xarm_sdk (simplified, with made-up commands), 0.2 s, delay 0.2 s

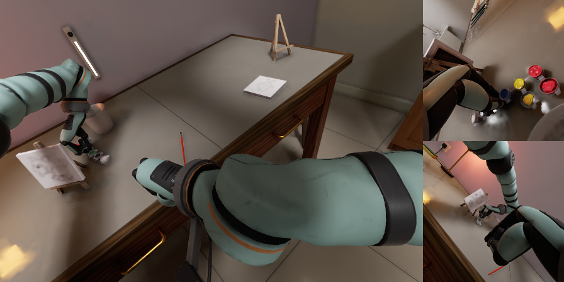R 406 253 102, 9 52 -85, 14 84 53, 0, tips 18 37 68, 15 40 104, 5 37 62. L 476 598 19, 1 -7 -100, 100 7 0, 0, tips 12 -32 105, 14 -43 105, 5 -37 58. Camera 310 45 365, 58 43 -69, 42 -89 -20
right.set_servo_cartesian([405.9, 253.5, 101.8, 148.0, 0.1, 170.3])
right.set_gripper_position(0)
right.move_thumb(17.9, 37.0, 67.5)
right.move_index(14.5, 39.6, 104.2)
right.move_middle(5.1, 36.8, 62.4)
left.set_servo_cartesian([476.0, 598.0, 19.2, 179.8, 4.1, 93.9])
left.set_gripper_position(0)
left.move_thumb(12.4, -31.6, 105.2)
left.move_index(14.2, -42.7, 105.3)
left.move_middle(4.8, -37.1, 58.1)

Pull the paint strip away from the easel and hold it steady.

right.set_servo_cartesian([405.5, 253.4, 102.0, 148.0, 0.2, 170.3])
right.move_thumb(17.8, 37.1, 67.6)
right.move_index(14.2, 39.4, 105.0)
right.move_middle(5.0, 36.1, 62.3)
left.set_servo_cartesian([488.7, 550.1, 20.3, 179.8, -0.7, 90.2])
left.move_thumb(13.6, -39.9, 102.8)
left.move_index(14.7, -39.5, 103.8)
left.move_middle(4.8, -37.1, 58.0)
